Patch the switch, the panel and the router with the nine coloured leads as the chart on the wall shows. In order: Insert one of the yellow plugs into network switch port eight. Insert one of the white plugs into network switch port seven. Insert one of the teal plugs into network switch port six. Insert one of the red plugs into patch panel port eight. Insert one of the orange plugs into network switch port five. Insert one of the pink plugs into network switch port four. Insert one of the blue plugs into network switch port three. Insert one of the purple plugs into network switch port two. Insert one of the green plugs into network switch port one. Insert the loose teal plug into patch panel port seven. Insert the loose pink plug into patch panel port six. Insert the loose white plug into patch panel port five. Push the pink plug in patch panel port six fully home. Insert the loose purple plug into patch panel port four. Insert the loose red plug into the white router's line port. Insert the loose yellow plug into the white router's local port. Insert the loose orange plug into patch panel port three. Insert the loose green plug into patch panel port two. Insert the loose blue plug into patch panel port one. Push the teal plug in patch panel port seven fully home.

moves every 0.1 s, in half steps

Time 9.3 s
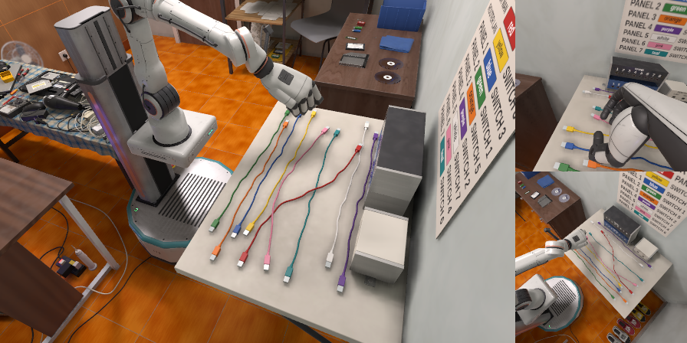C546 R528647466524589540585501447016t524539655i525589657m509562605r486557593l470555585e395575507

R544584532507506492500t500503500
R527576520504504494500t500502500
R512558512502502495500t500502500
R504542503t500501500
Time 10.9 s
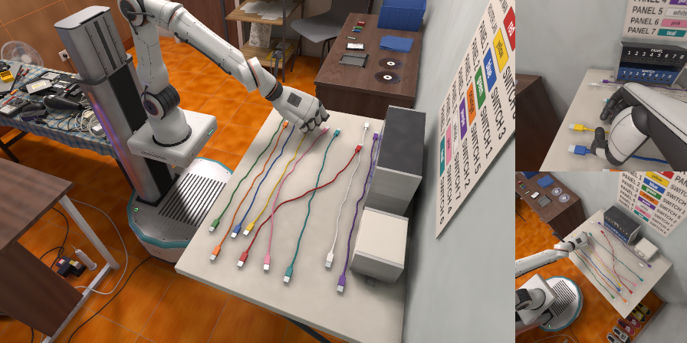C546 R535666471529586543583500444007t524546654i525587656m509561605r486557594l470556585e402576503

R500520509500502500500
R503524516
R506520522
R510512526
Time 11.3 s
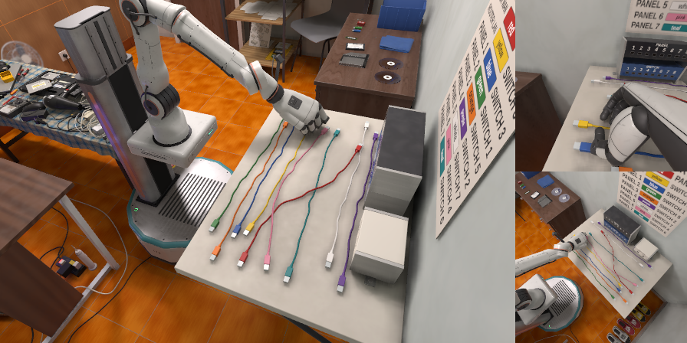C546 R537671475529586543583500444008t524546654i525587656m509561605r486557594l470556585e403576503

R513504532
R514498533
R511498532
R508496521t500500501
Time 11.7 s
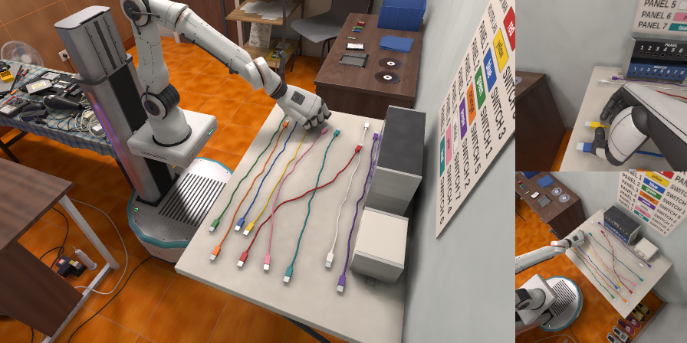C546 R539672482529586542583500444007t524546654i525587656m509561605r486557594l470556585e404576504

R502494508
R497492495
R494492487
R493494490
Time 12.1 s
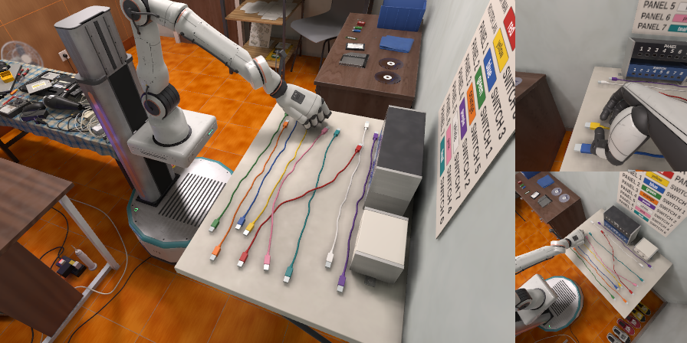C546 R539671481529586542583500444007t524546655i525587656m509561605r486557594l470556585e404576504

hold
hold
hold
R500500500500496500500
R500500500498490501500
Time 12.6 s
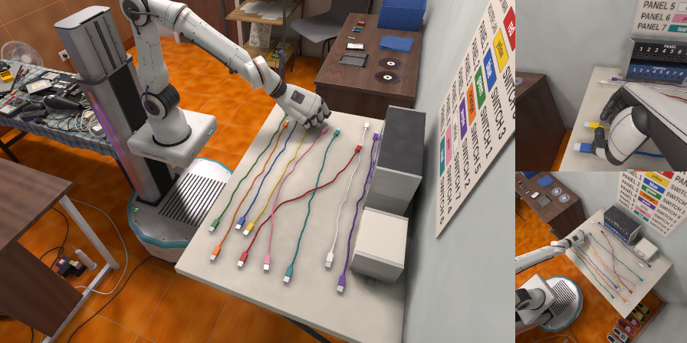C546 R539670481529586543583500444007t524546655i525587656m509561605r486557594l470556585e404576504

R501500502498484501500
R501500502498482501500
R501500502498484501500
R501500502498484501500
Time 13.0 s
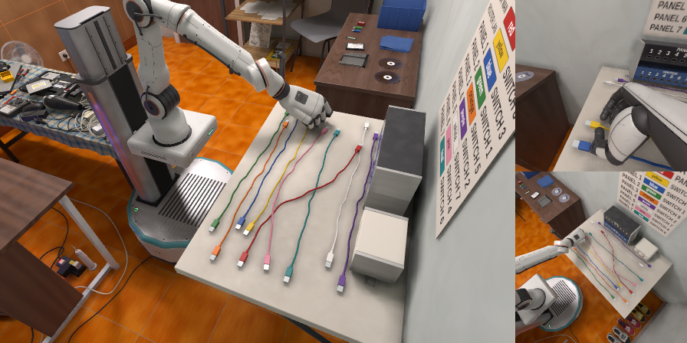C546 R539671481522587544589500455007t524546655i525587656m509561605r486557594l470556585e407576502

R502500504498482501500
R502502504500482500500
R501502502500484500500
R501502502498484501500
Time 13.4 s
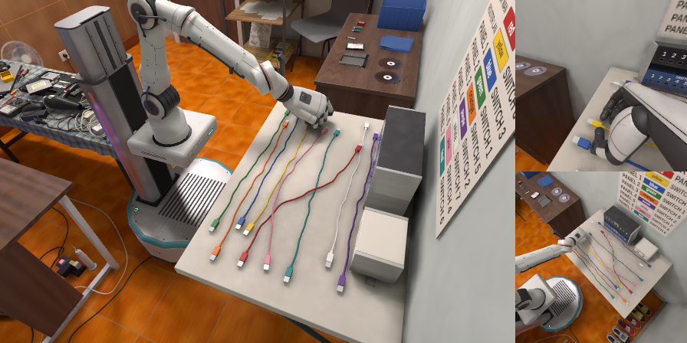C546 R540671482516588546595500468007t524546655i525587656m509561605r486557594l470556585e411577499

R500502504498486501500
R501504506500486500500
R501506506500490500500
hold
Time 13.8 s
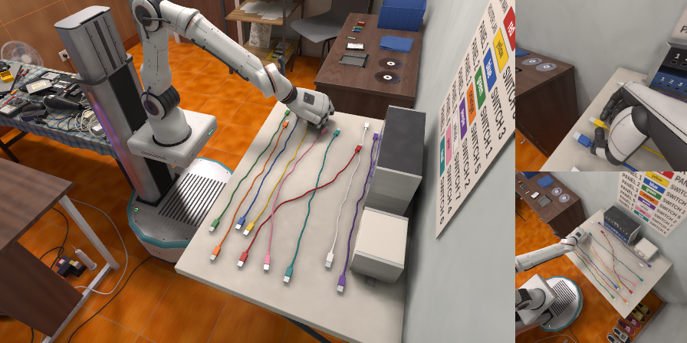C546 R540673483511588546597500477007t524546655i525587656m509561605r486557594l470556585e414578498

hold
hold
Rt500500499
Rt500503499i500498500
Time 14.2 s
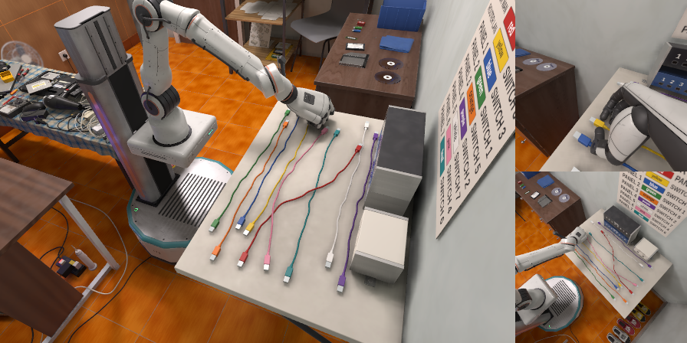C546 R540673483511588546597500477007t524546655i525587656m509561605r486557594l470556585e414578498

Rt500505500i500495500
hold
Ri500495500
Rt500498500i500499500
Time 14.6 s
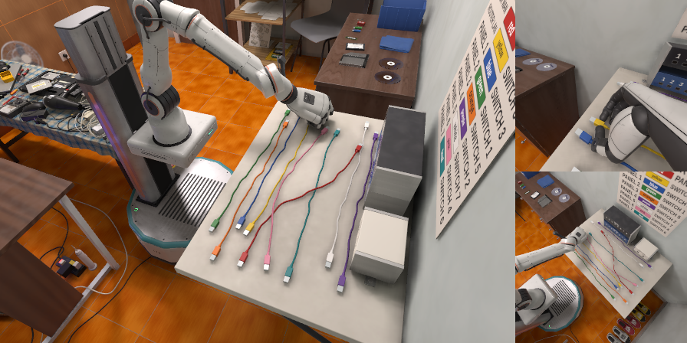C546 R540673483511588546597500477001t525550655i525583657m509561605r486557594l470556585e414578498

Rt500502498i501496498m500501499r500500498l500500498
Rt500506497i501493497m500500496r500500496l500500496
Rt501508497i502492496m500500495r500500496l501500496
Rt501504499i501496498m500500495r500500496l501501496
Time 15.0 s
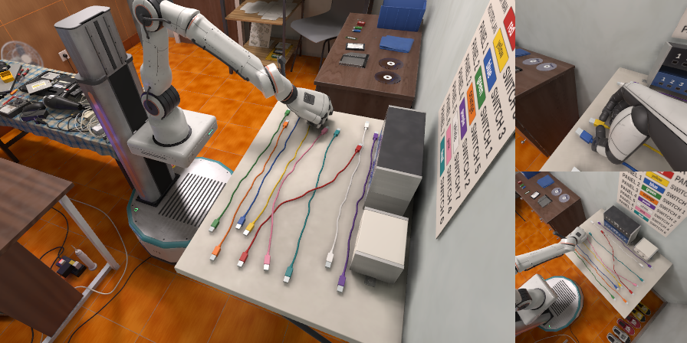C546 R540673483511588546597500477000t524551654i526581656m509562602r486557590l470556582e414578498

R500488500i500497499m500500495r500500496l501501496
R503478501499502498500t500503499i500497499m500500496r500500496
R513476505499508498500m500500496r500501496l500501497
R525480506500516500500m500500496r500501496l500501497
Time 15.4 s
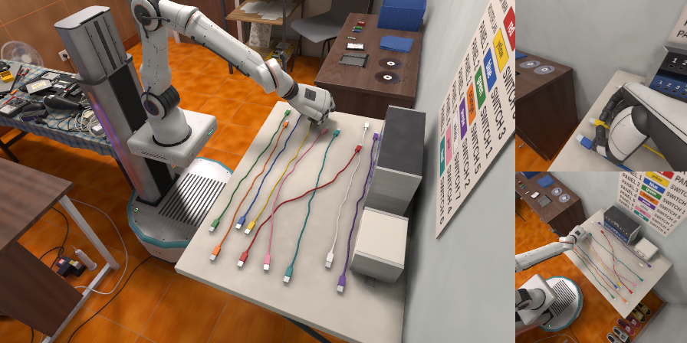C546 R542669484513588545596500473000t524551654i526582657m509562596r486557585l470557577e413578499

R532494507500518500500t501504499i501496498m500500496r500501496l500501497
R530508508500518500500t501505498i501495497m500500496l500501497
R520518506499514498500i501494497m500501497r499501497
R508518503t501506498i501493497m500501497r499502498l500501498
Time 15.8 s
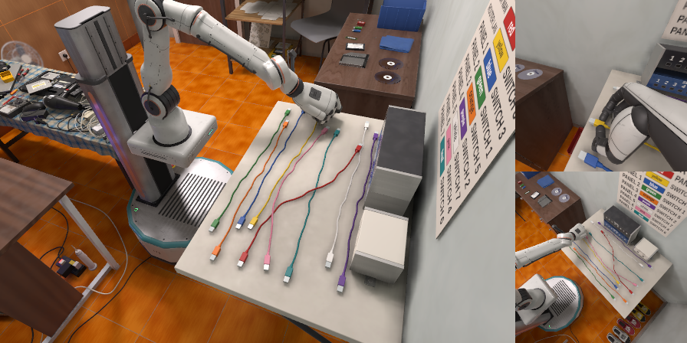C546 R548671485518588544593500463000t524551654i526582656m509562591r486558581l469558574e415578499

R500510500t501507497i501493497m500502498
Ri501494497r500502499l500501499
Rt501503499i501497499m500501499r500502499
hold
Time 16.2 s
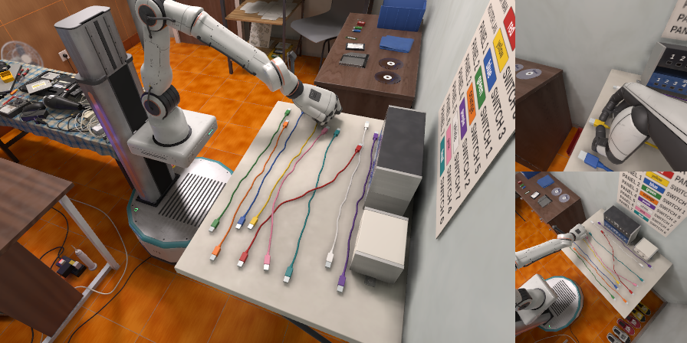C546 R549672485518588543593499462001t524551654i526582657m509564589r486560580l469560572e415579499

Rt500502499i500498499
Rt500501499i500499499r500499500
Rt500500499i500500499
Rt500499500i500501500
